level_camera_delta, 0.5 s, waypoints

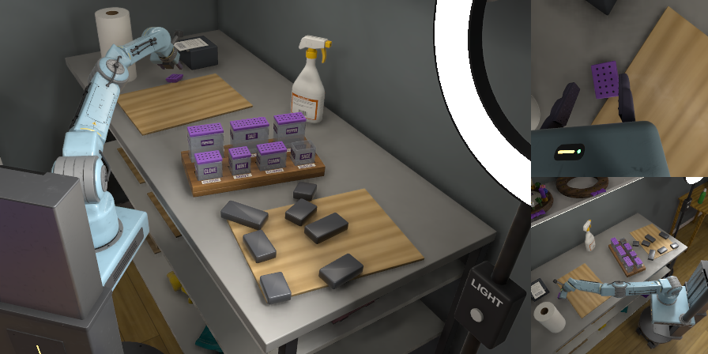R -303 866 1882, 28 77 58, 95 -14 -28, 62. Base. Camera 936, 2 59 81, 100 -3 0

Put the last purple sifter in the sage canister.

R502536498500500500500 B500500500
